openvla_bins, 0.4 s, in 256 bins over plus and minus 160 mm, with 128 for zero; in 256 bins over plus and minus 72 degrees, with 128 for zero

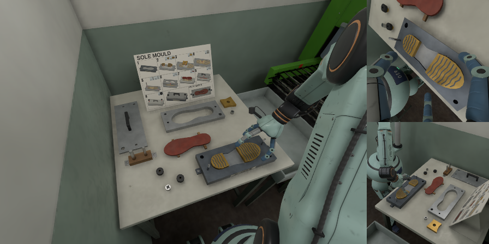R 272 94 675, -50 70 52, 80 13 59, 134, tips 0 -75 147, 64 39 147, -65 37 147. Base. Head -19 50. Camera 1526, 0 -65 -76

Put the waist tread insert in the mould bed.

128 114 125 136 126 118 201 128 138 128 120 123 128 136 123 128 128 128 128 128 128
